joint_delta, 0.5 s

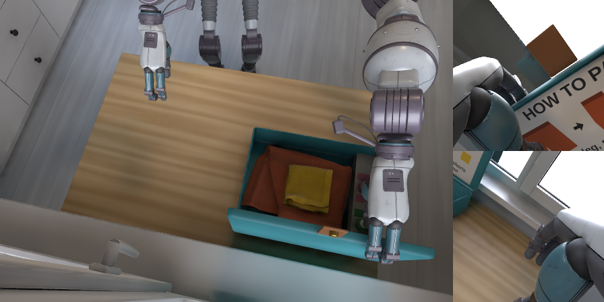R joints 146 54 -121 134 45 -73 98, 657 -180 1008, 18 -2 -98, 98 -12 18, 65, tips 21 16 153, 30 101 155, 6 101 155. L joints 110 31 -56 58 45 -48 17, 1110 298 1142, 46 4 -89, -88 11 -45, 52, tips 21 -22 153, 30 -95 155, 6 -95 155. Torso joints 409. Camera 1217 38 1873, -37 -4 -93, 0 100 -4

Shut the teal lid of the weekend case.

Rt500500500i500500500m500500500 L488521504542493495513499t500499500i500500500m500501500
